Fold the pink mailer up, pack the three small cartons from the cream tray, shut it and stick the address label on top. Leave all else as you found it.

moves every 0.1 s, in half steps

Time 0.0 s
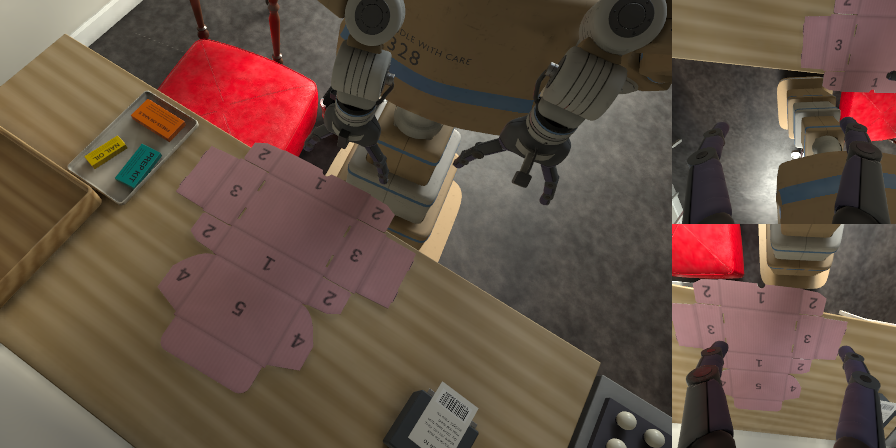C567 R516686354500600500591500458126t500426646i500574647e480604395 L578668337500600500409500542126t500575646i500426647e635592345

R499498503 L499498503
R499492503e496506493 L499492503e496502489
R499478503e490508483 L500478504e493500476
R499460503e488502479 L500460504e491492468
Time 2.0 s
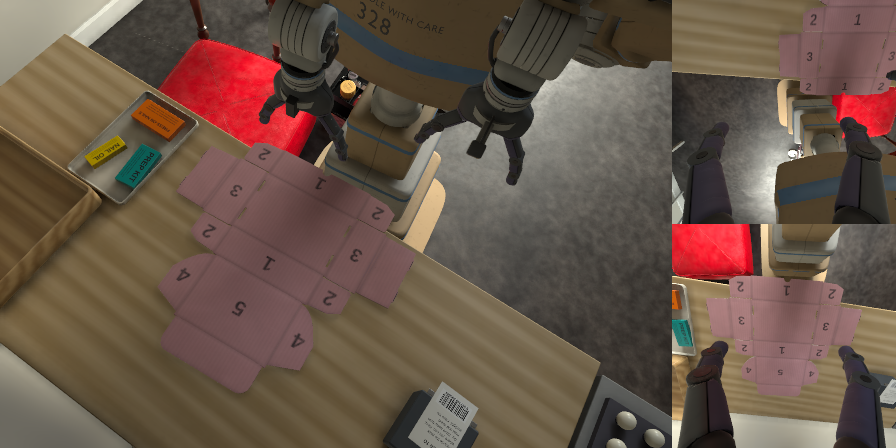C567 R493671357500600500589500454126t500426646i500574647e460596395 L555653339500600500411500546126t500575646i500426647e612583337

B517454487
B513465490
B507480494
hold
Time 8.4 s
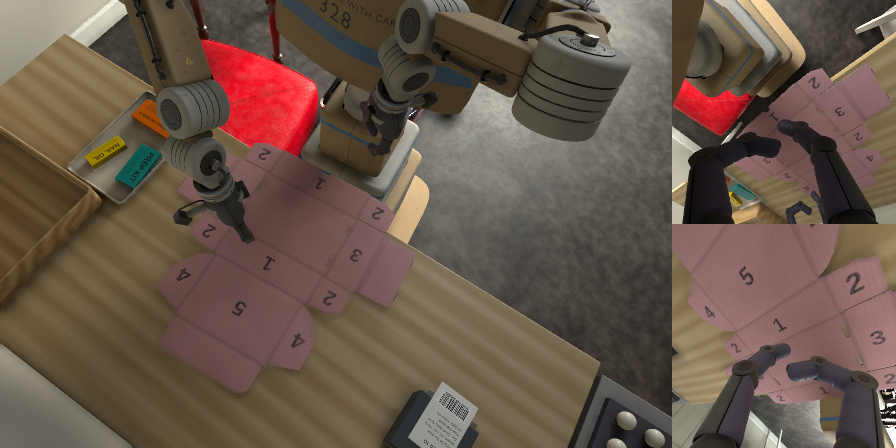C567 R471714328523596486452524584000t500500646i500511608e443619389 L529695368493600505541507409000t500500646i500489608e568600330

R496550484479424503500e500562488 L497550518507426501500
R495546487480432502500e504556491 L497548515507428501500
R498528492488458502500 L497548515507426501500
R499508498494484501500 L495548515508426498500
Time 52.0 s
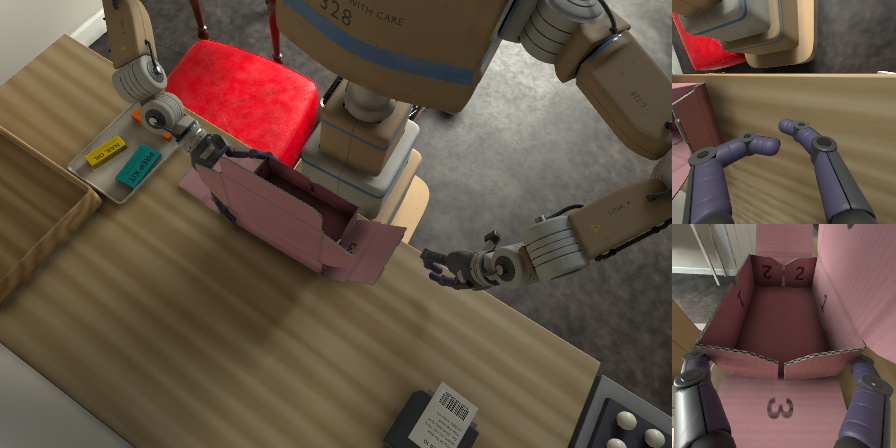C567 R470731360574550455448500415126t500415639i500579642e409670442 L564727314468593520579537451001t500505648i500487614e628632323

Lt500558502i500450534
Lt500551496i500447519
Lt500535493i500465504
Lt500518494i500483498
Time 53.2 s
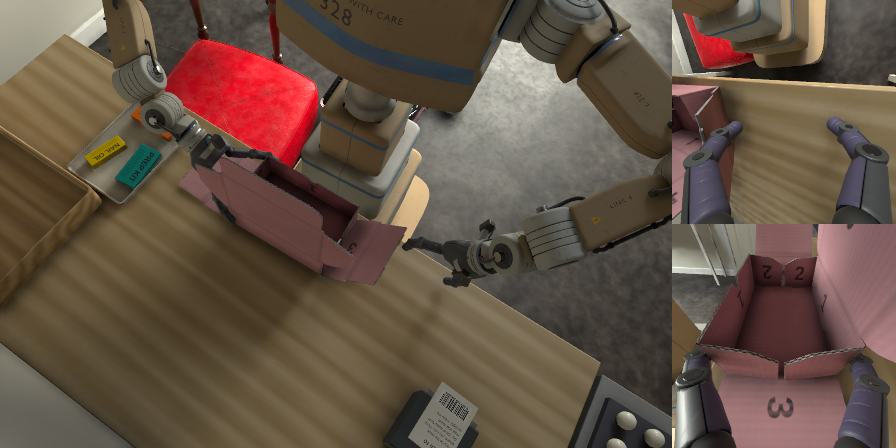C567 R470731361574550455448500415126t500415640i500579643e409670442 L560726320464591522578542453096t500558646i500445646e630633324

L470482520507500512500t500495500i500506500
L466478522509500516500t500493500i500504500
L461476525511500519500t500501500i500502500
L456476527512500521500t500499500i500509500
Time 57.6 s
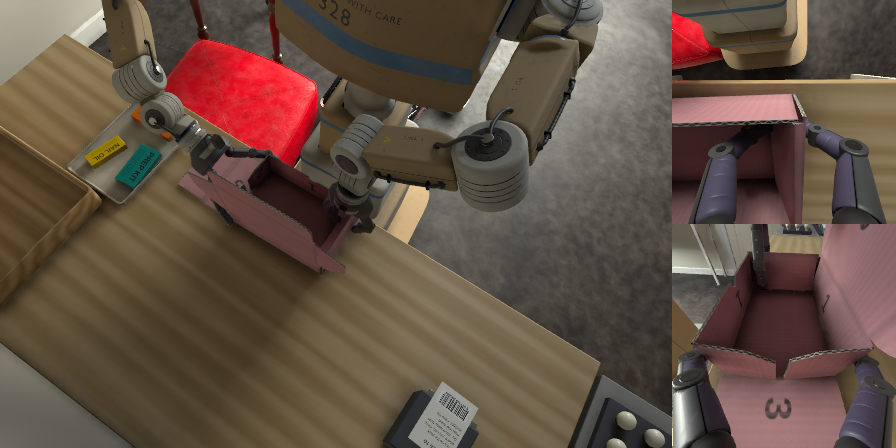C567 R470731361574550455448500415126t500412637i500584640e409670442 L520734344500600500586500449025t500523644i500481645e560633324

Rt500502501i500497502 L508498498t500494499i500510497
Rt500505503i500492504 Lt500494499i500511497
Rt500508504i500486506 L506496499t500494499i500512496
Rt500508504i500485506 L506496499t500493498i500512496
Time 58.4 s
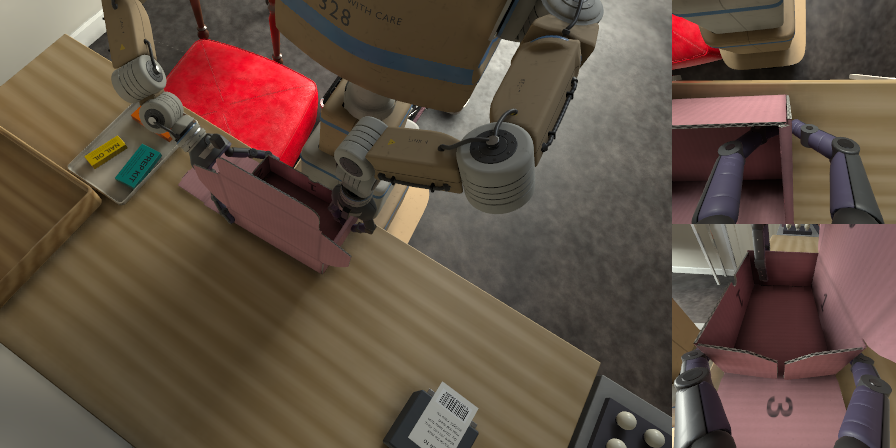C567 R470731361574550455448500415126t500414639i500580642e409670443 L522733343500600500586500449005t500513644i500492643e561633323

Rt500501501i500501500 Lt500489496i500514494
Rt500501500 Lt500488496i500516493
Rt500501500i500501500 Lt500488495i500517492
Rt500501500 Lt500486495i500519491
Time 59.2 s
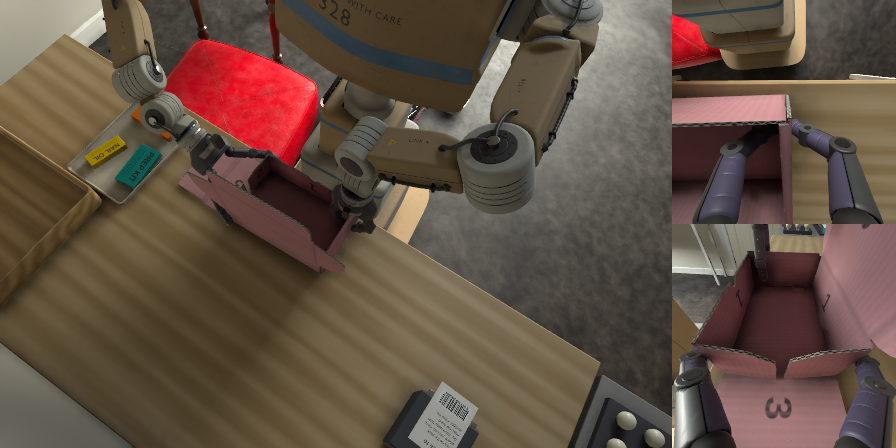C567 R470731361574550455448500415126t500411637i500585640e409670443 L522733343500600500586500449003t500512645i500492644e561633323

Lt500481491i500526485
L503498501t500480490i500527484
hold
Rt500504502i500493503 Lt500484492i500522488
Rt500505503i500491504 L504498502t500495498i500508497
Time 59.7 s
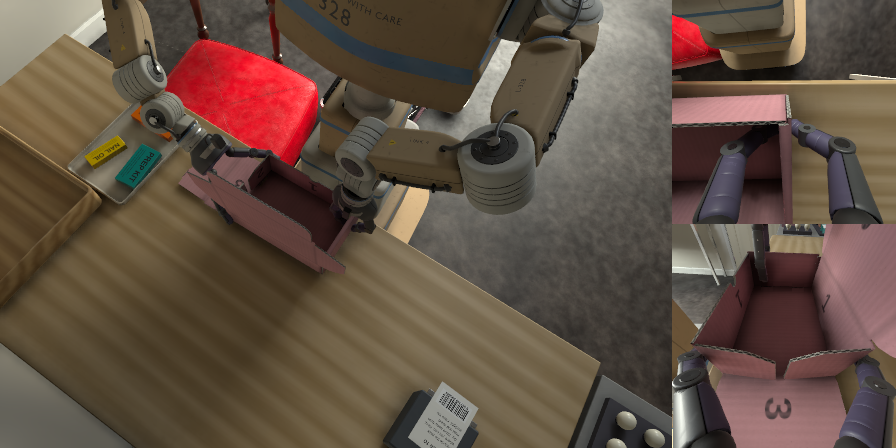C567 R470731361574550455448500415126t500412637i500584640e409670443 L522733343500600500586500449003t500512645i500492645e561633323

Rt500506503i500490504 Lt500501500i500499500
Rt500507504i500489505 L504496502t500503500i500497500
Rt500507504 Lt500505500i500495500
Rt500507504i500490505 L504494502t500509500i500489500
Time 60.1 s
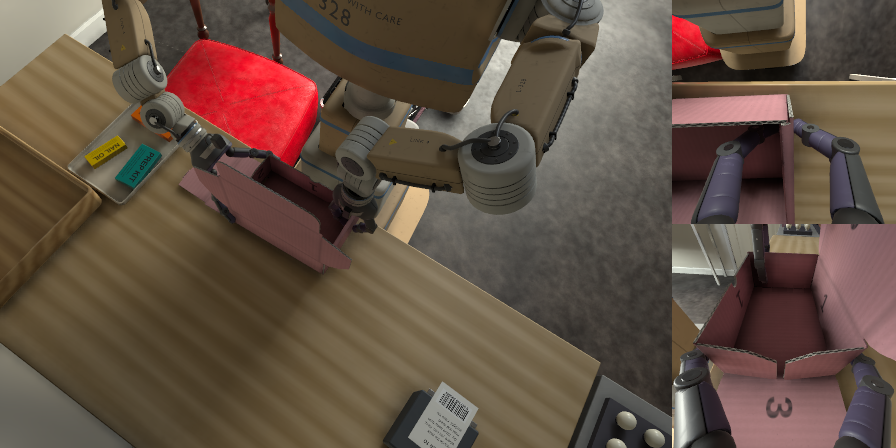C567 R470731361574550455448500415126t500414638i500579642e409670443 L522733344500600500586500449013t500517645i500487646e561633323

R502498499t500505503i500493503 L505494501t500510501i500488501e498490501
Rt500503501i500498501 L504494500t500505501i500488501
R503498501t500502501i500500501 Lt500501501i500492501
Rt500501501i500502500 Lt500498500
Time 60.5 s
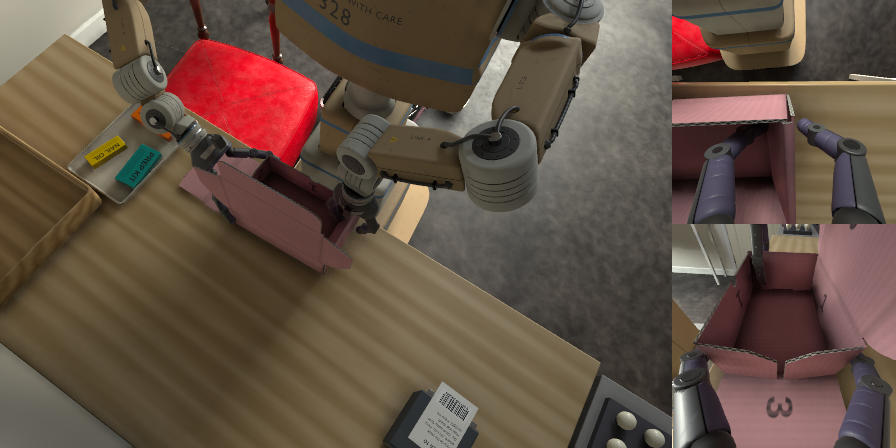C567 R471731360574550455448500415126t500414638i500582642e409670442 L522732344500600500586500449033t500523646i500474647e561632323

Rt500500501i500501500
Ri500499500 Li500501500
Rt500501500i500499500 Li500502500
Li500503500
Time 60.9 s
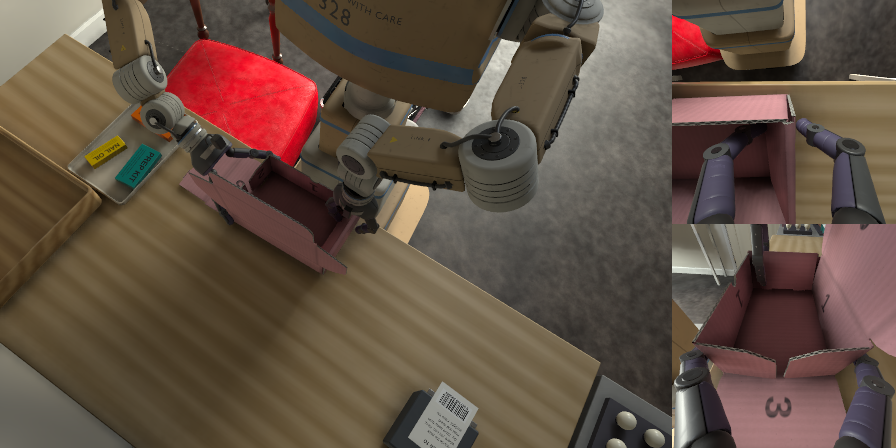C567 R470731361574550455448500415126t500412638i500585640e409670442 L522733344500600500586500449033t500522646i500473647e561632323

Rt500501500 L501502502498500497500i500504500
L499506503495500491500i500505500
L498510504493500488500i500505500
Ri500499501 L501514502i500505500
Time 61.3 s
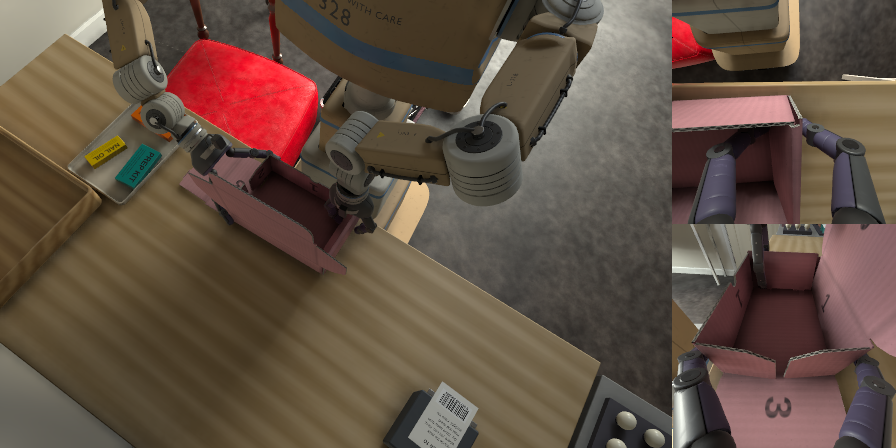C567 R470731361574550455448500415126t500411637i500585640e409670442 L522734344506600497586493449029t500522646i500477647e557633326

L504514500
L504512500i500503500
L504508500
R505496504
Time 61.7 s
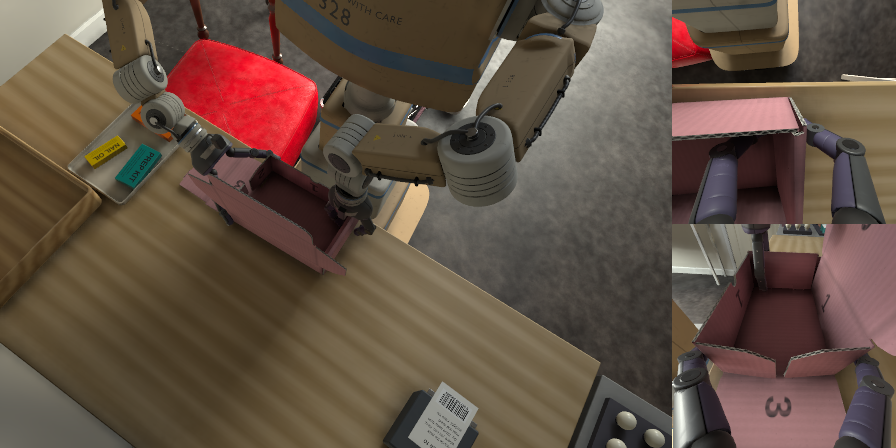C567 R471731361574550455448500415126t500411637i500586640e409670442 L522736344506600497586493449026t500522646i500479646e556634326

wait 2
Li500500501
hold
Li500499501
L504504500
L504510500
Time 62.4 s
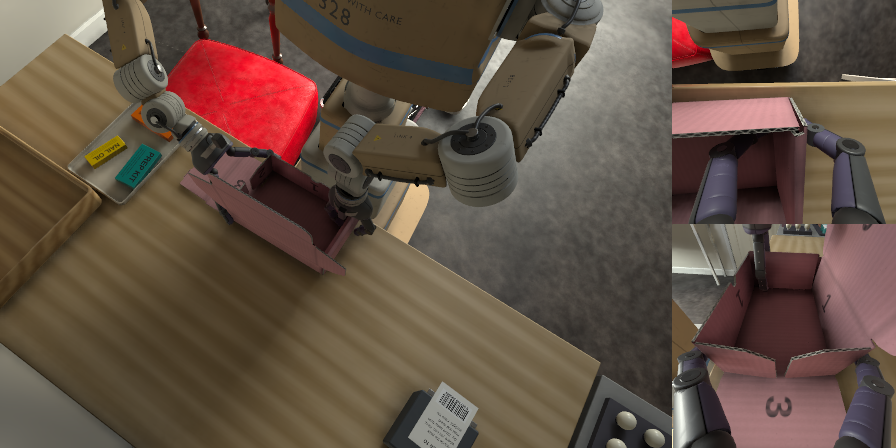C567 R471731361574550455447500415126t500411637i500586640e409670443 L522736344506600497586494449026t500522646i500480646e556634326

L504514500i500498501
hold
R504498502 Li500496503
R505498504 Li500495504
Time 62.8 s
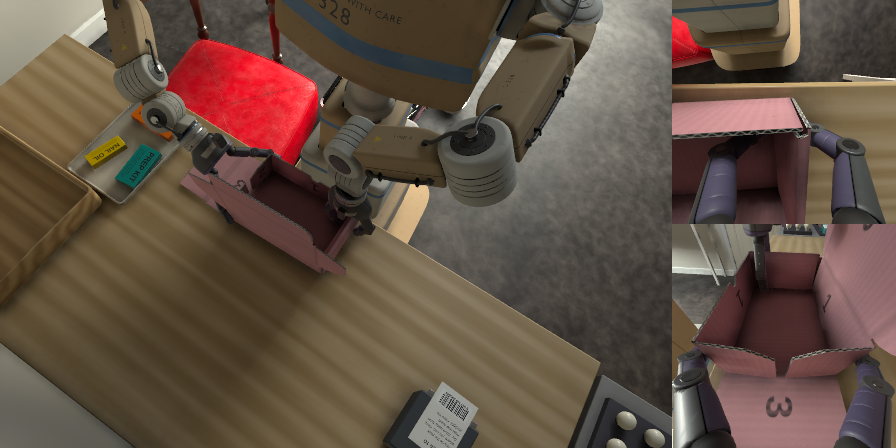C567 R471731361574550455447500415126t500411637i500586640e409670443 L521737344505600497586494449025t500522646i500481644e556635326

R506496506
R506496506 Li500494504
Li500493505
hold
R504496502i500496502 Li500492505
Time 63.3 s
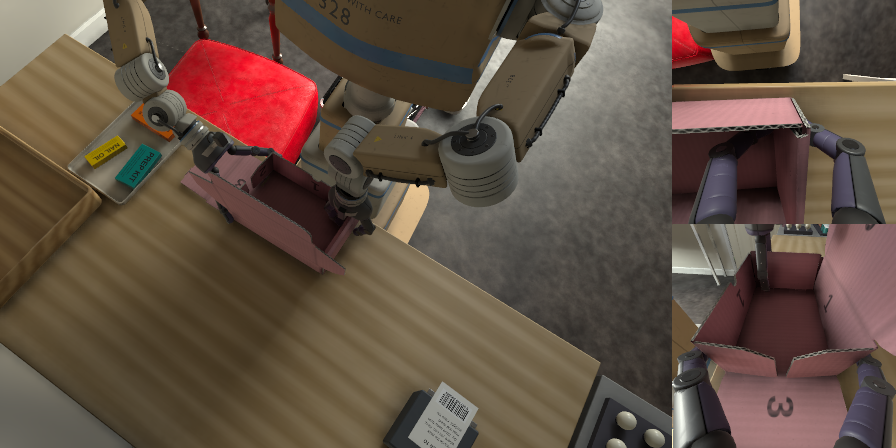C567 R471731362574550455447500415126t500411637i500588639e409670443 L522737344505600497586494448025t500522646i500481645e556635326

Li500491505
Li500491505
Lt500498500i500492505
L504508500t500495500i500496502
L502504503496502498500i500497501
L502502503496504498500t500495500
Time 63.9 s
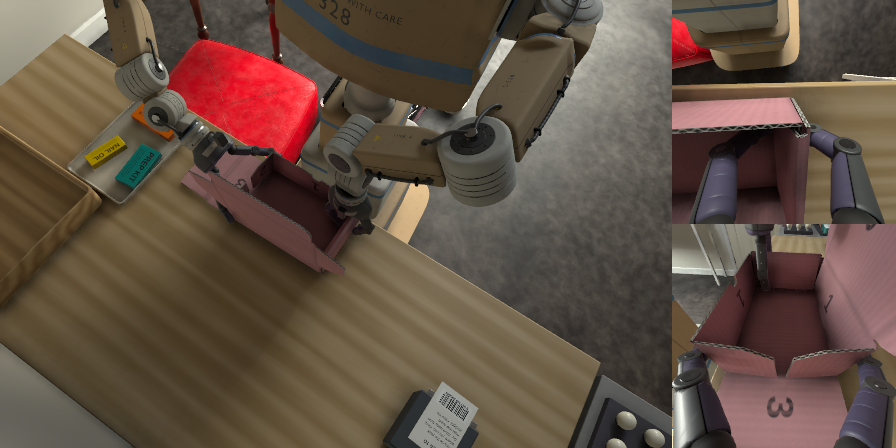C567 R471731362574550455447500415126t500411637i500588639e409670444 L522737344506600496585493448022t500519646i500481645e556635326

L505500501499502498500t500494498i500508499
Lt500483492i500523491
L506500499t500474486i500537481
Ri500495503 L506498499t500475486i500533481
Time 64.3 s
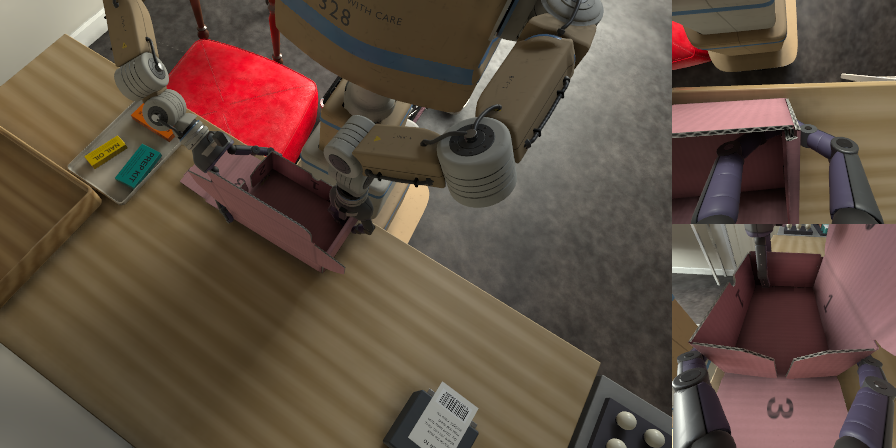C567 R471731362574550455447500415126t500411637i500588638e409670444 L523737344506600496585493447003t500512643i500492642e556635326

Ri500493503 L503496498t500476488i500526486
L503496498t500477488
L503496498
Rt500504502i500491505 Lt500478488i500527484
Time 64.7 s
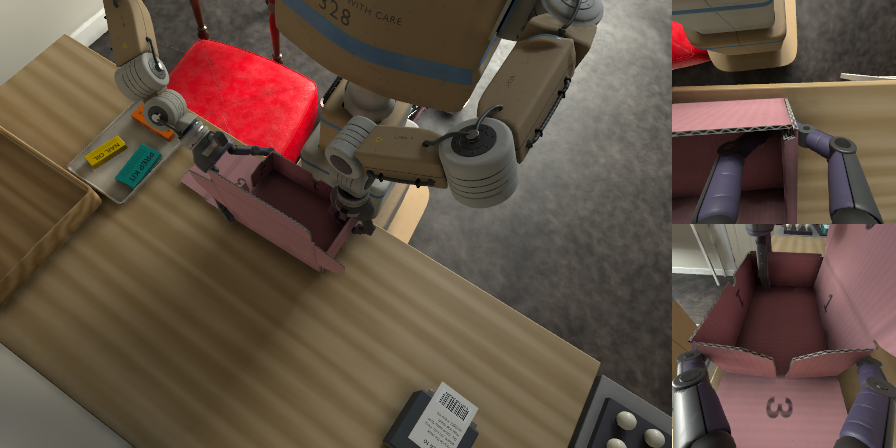C567 R471731362574550454447500415126t500411637i500586639e409670444 L523737343506600496585493447002t500511643i500491643e556635326

Rt500507504i500486507 L503494501
Rt500509505i500481508
Ri500483507
Rt500505502i500488505 L503496501
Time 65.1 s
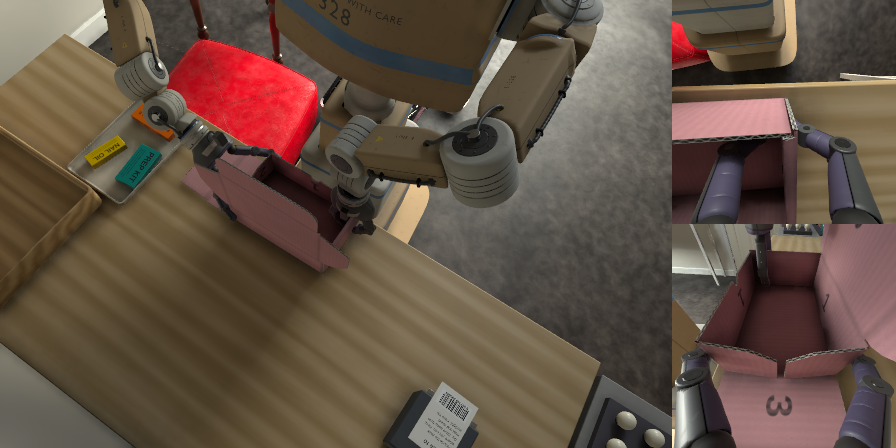C567 R471731362574550454447500415126t500414639i500580642e409670444 L523736343506600496585493447002t500511643i500492643e556634326

Rt500501501i500496503
Rt500499500i500498501 L501496502
Ri500499501
hold
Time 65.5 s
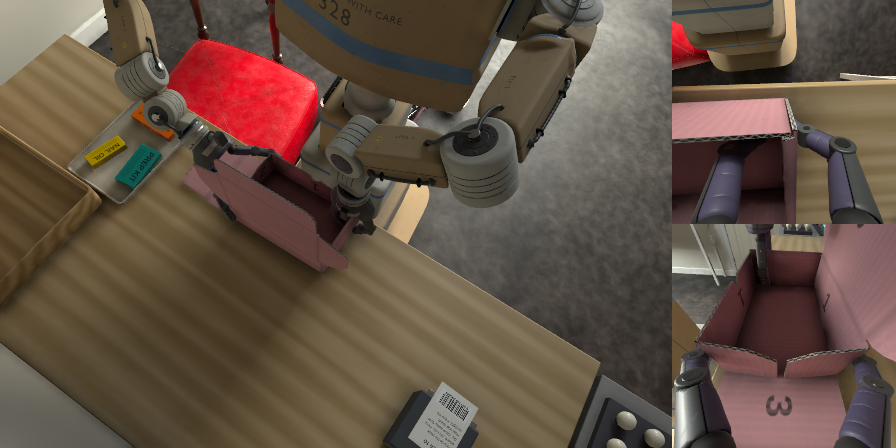C567 R471731362574550454447500415126t500413638i500583641e409670444 L523736343506600496585493447002t500511643i500492643e557634326

Ri500498501
Rt500500499i500498501
Rt500500499i500499501 L501498502
Rt500500501i500499500 L501500502
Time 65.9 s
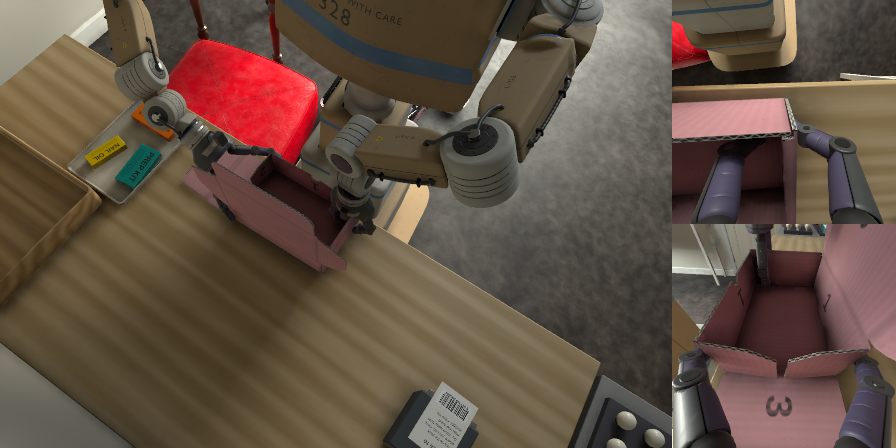C567 R471731362574550454447500415126t500412637i500585640e409670444 L523736343506600496585493447002t500511643i500492643e556634326

R497494506t500498499i500501499 L503504501
R478486522t500496498i500503498 L503504501
R459478537t500493494i500508495 L503502501
R452474546498498501500t500495495i500508494
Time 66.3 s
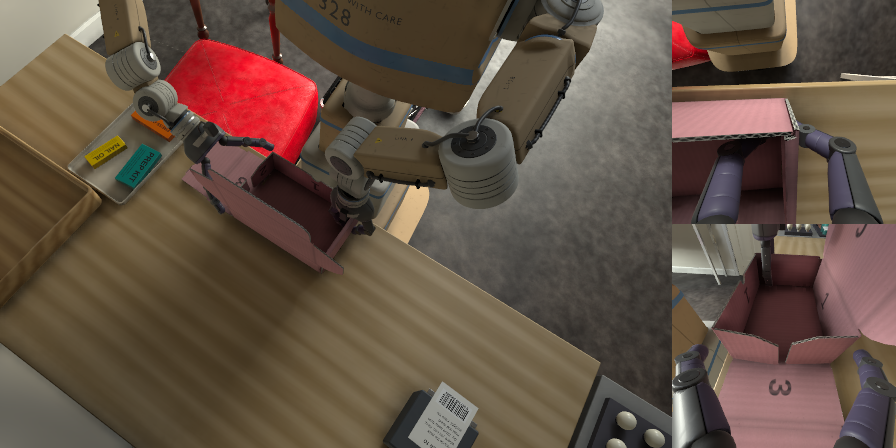C567 R466728367574550454447500415126t500407634i500589637e407667448 L523737343506600496585493447002t500511643i500491643e556635326

R457468550494494506500t500497497i500506496
R464458558488490511500
R474452556481484520500t500501500
R486448547475478526500t500501501
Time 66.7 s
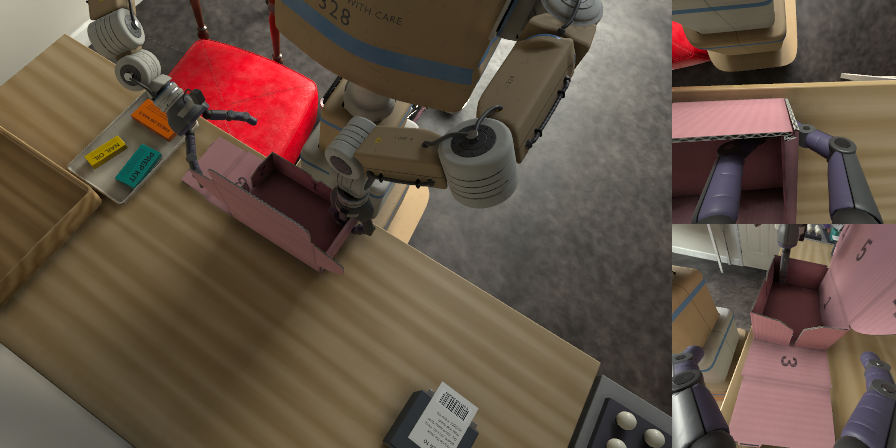C567 R458720378572553455455486412126t500406633i500593634e403659459 L523737343506600496585493447002t500511643i500491643e556635326

R495450528473474529500
R502450512471470530500
R509452500470466533500
R511452496469466534500
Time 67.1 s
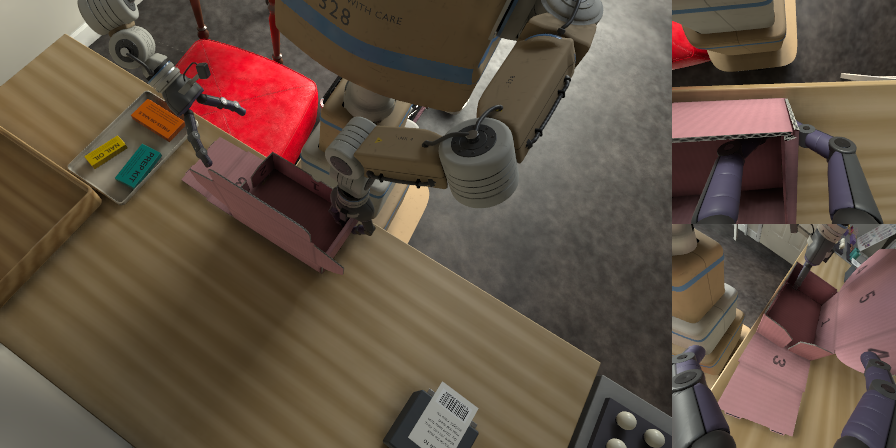C567 R458711380568560459481460410126t500406633i500593634e401652463 L523737343506600496585493447002t500511643i500491643e556635326

R510458497473472529500
R506476499484484516500
hold
hold
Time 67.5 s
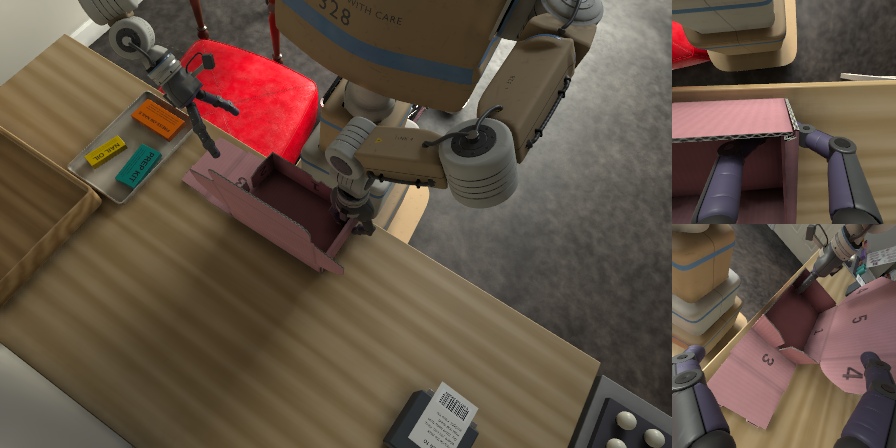C567 R459707380566563459495449414126t500406633i500593634e400649462 L523737343506600496585493447002t500511643i500491643e556635326

R503496501500500500500
Rt500503503i500498501
Rt500527516i500485510
Rt500560523i500452521
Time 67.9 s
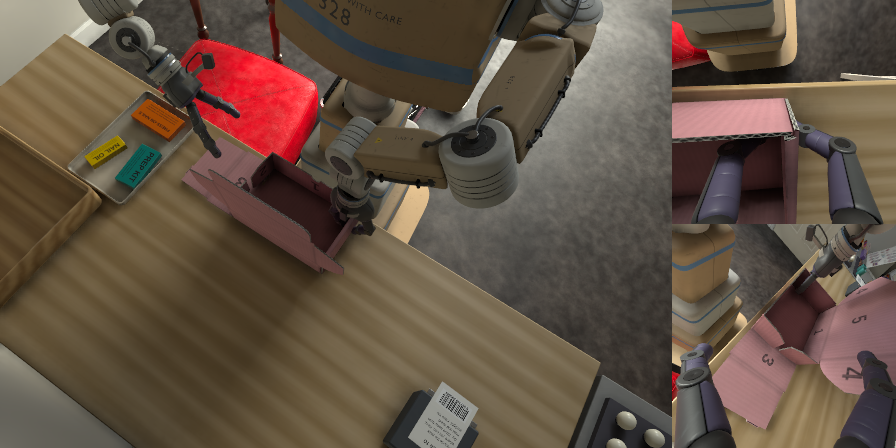C567 R459707380566563459495449414126t500420643i500587639e400649462 L523737343506600496585493447002t500511643i500491643e556635326

Rt500590514i500429521
Rt500602488i500432512
Rt500580475i500456504
Rt500547476i500480499
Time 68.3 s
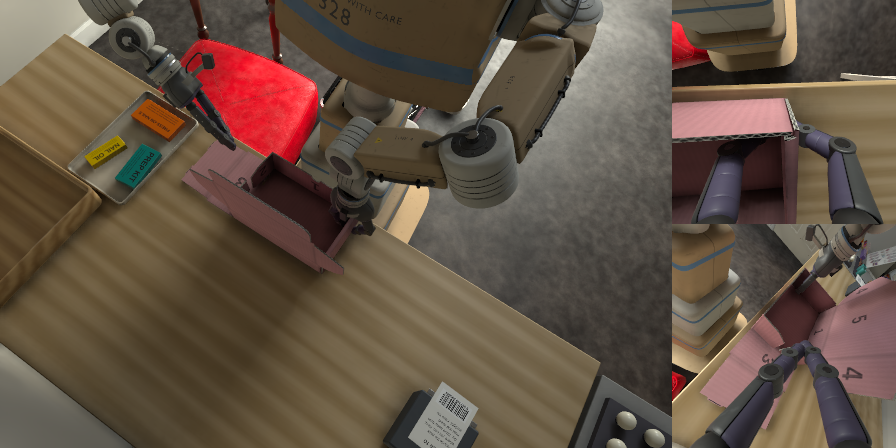C567 R459707380566563459495450414000t500520645i500530658e400649462 L523737343506600496585493447002t500511643i500491643e556635326

Rt500518488i500488499
Rt500507494i500478494
Rt500494499i500474479
Rt500483501i500478461
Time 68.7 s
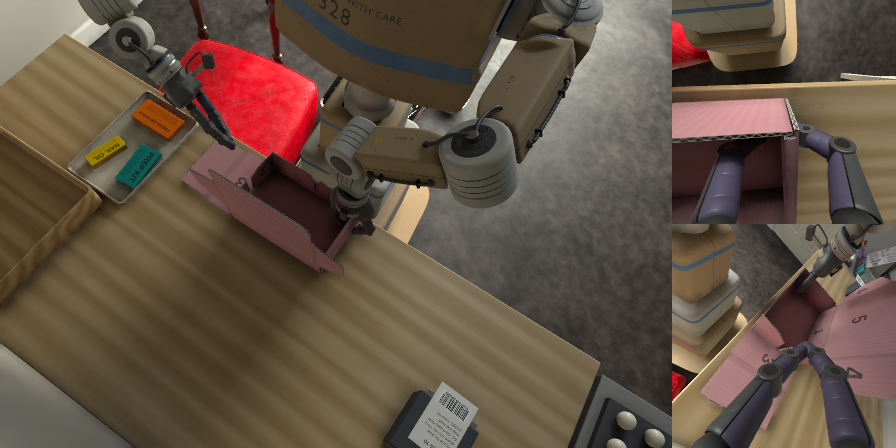C567 R459707380566563459495450414000t500520643i500527652e400649462 L523737343506600496585493447002t500511643i500491643e556635326

Rt500480502i500485456
Rt500480503i500486462
Rt500489501i500492479
Rt500495500i500501496
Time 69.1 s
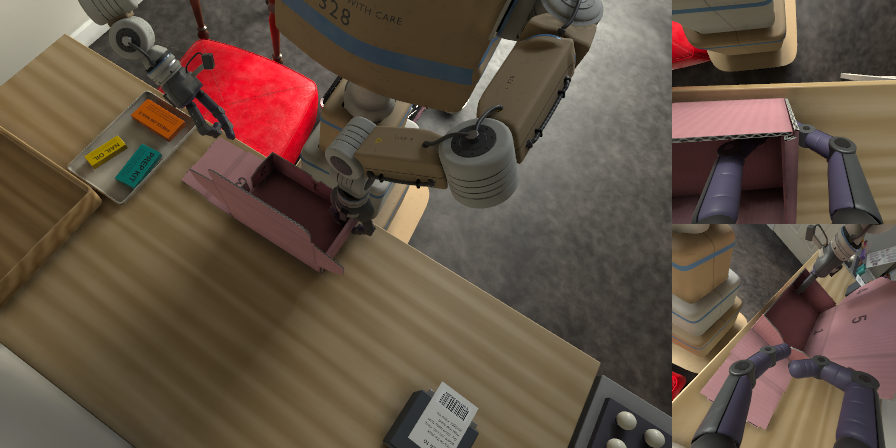C567 R459707380566563459495450414000t500500645i500512612e400649462 L523737343506600496585493447002t500511643i500491643e556635326

Rt500499500i500500497
R515494489496496505500e498498480 Lt500482491i500522489
R541488458487486514500 Lt500487494i500515494
R563482432481476523500t500500501 Lt500490496i500510497
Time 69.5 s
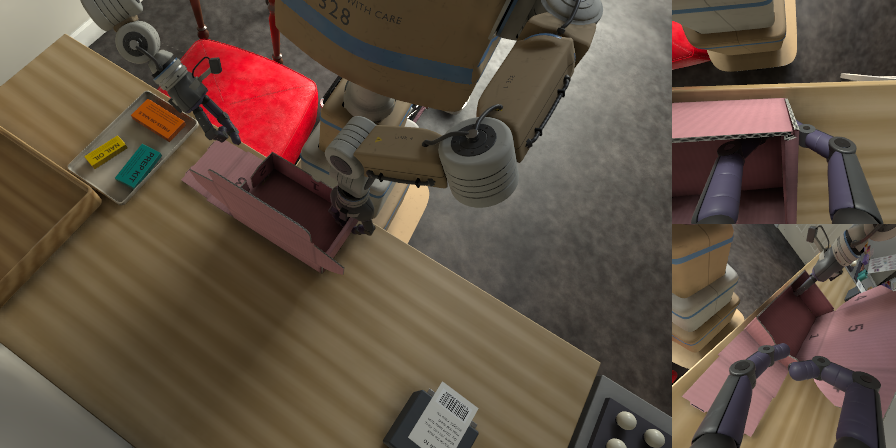C567 R464706374565564460503445417000t500499645i500512609e400650457 L523737343506600496585493447003t500511644i500491643e556635326

R575482421478472526500t500500501 L503500501t500493497i500507498
R577484421478470526500i500499499 Lt500494498i500505499
R581490424478470526500t500501501 Lt500495498i500503499
R582496426478470526500 L503500501t500496498i500502500
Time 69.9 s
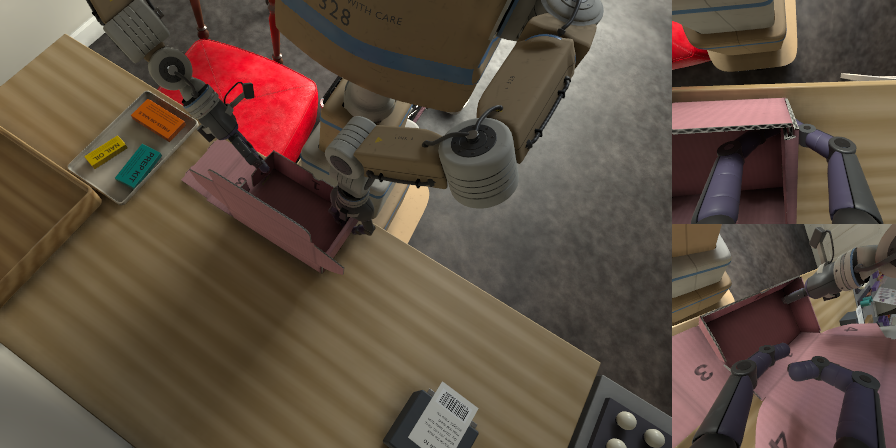C567 R479704358561570463531436430000t500499646i500512609e405652432 L523737343506600496585493447005t500512644i500490644e556635326

R582502430477470525500t500501500e551492388 Li500501500
R585504431477470525500 Lt500494498i500503500
R586504433477470525500 Lt500495499
R586506433481474523500 Li500502500
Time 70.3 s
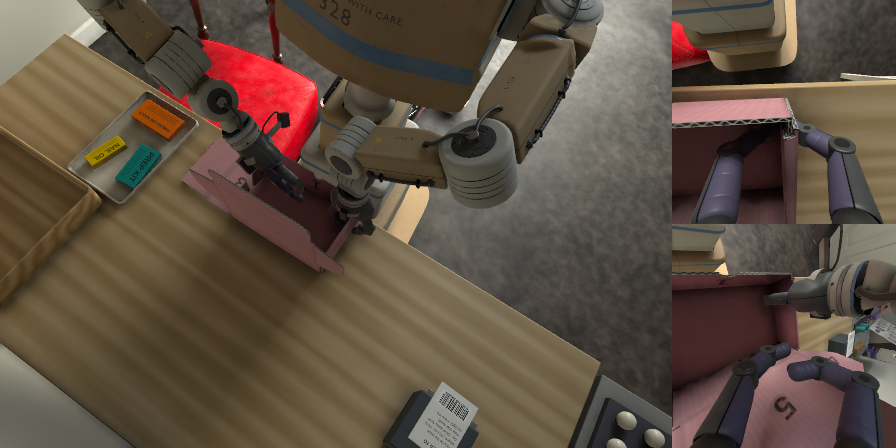C567 R496705344557575465556434450000t500500646i500511608e417651409 L523737343506600496585493447005t500512645i500490644e556635326

R586514437485480518500
R582526442489486513500 Li500503500
R570538453
R549542470
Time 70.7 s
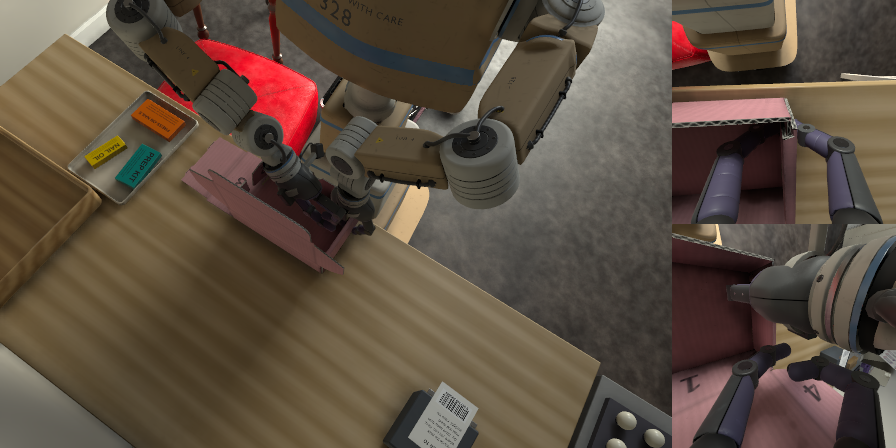C567 R512712332554577466565436459000t500500646i500511608e434651395 L523737343506600496585493447005t500511645i500489644e556635326

R527540487
R508534498
R498526501
R499518503
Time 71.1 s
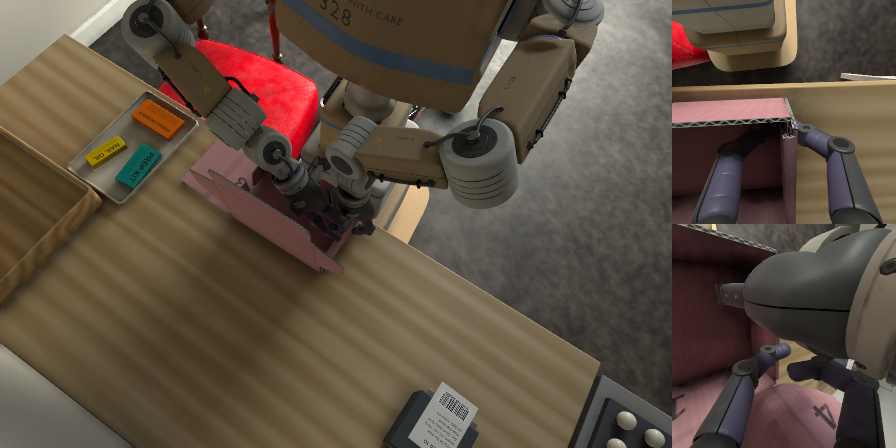C567 R514719331554577465564436459000t500500646i500511608e438656394 L523737343506600496585493447005t500511645i500490644e556635326

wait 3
Rt500498501
hold
R499502503
R499508503t500497502
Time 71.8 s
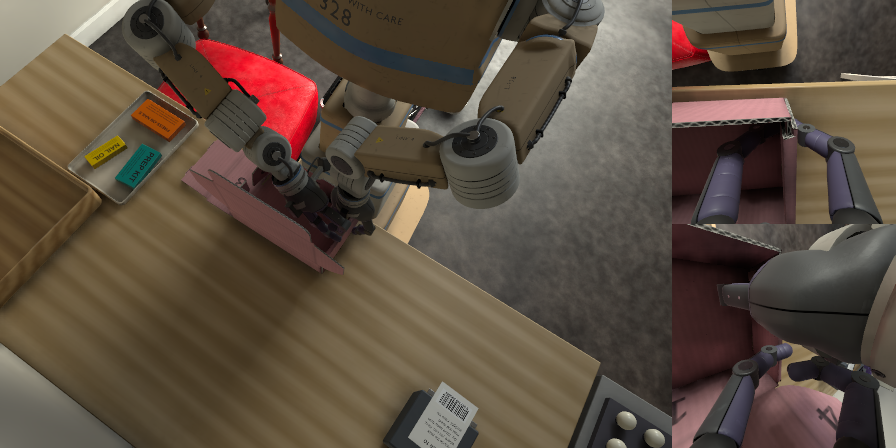C567 R514719331554576465564436459000t500502645i500511608e438657394 L523737343506600496585493447005t500511645i500490644e556635326

R499508503
Rt500495503
Rt500493504
Rt500492504
Rt500491504
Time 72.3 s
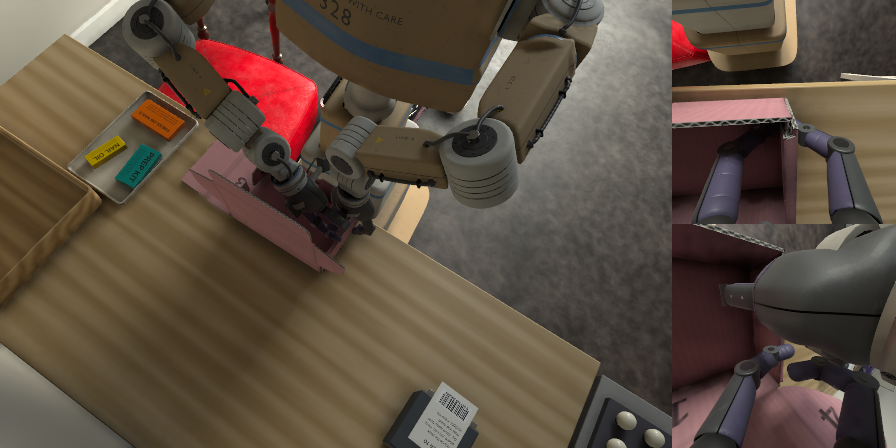C567 R513720331554576465564435459000t500504644i500511608e438657394 L523737343506600496585493447005t500511645i500490644e556635326

R499508503t500490505
R499512503t500490505
R499512503t500489505
R499510503t500487506
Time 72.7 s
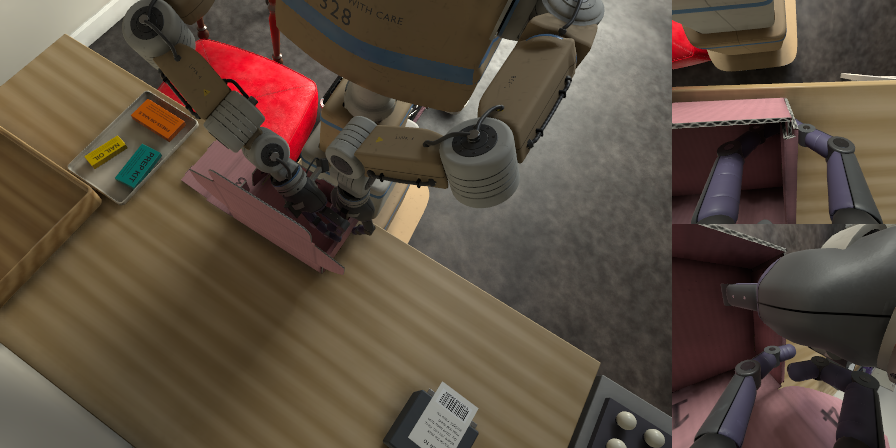C567 R513720331554576465564435459000t500506643i500511608e437658395 L523737343506600496585493447005t500511645i500490644e556635326

hold
Rt500485507
Rt500484507
R499512503t500483508
R498518504t500482508
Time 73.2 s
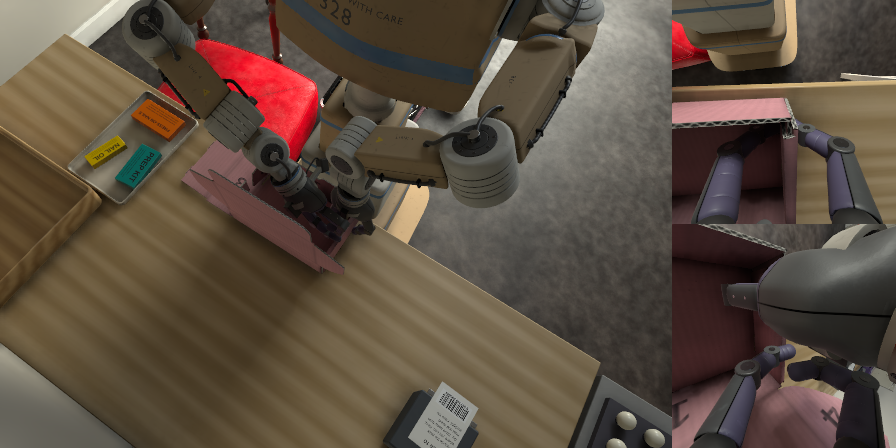C567 R513720331555576465564435459000t500506643i500511608e437658395 L523737343506600496585493447005t500511645i500490644e556635326

Rt500480508
Rt500479509
R499516503
Rt500477510
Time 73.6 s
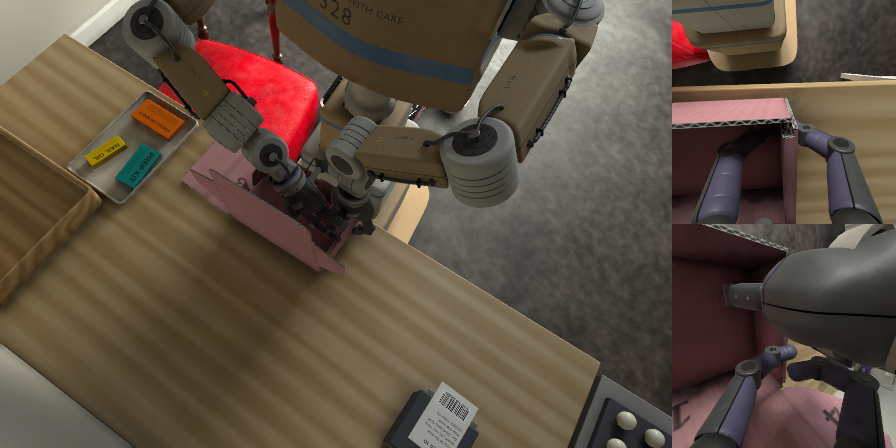C567 R513721332555576464564435459000t500507642i500511608e437658395 L523737343506600496585493447005t500511645i500490644e556635326

Rt500476510
R499518503t500475511e505500497
R498522504t500473511
R498522504t500472511
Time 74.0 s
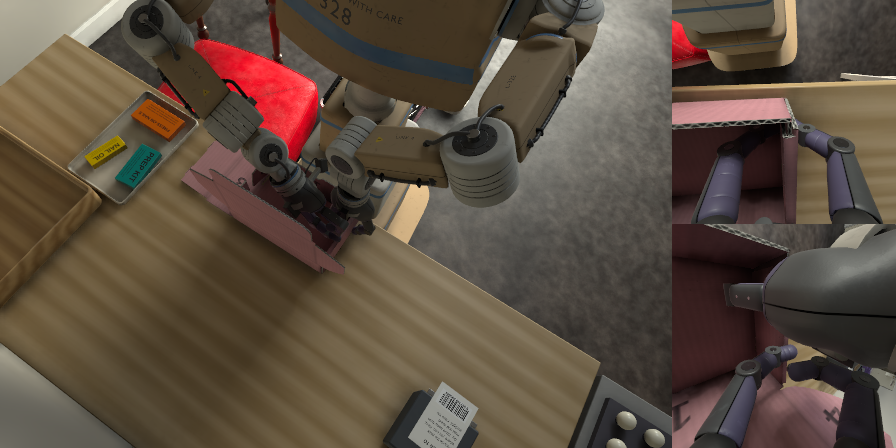C567 R513721332555576464564435459000t500507642i500511608e437658395 L523737343506600496585493447005t500511645i500490644e556635326

Rt500471512
Rt500470512
Rt500469512
Rt500467512
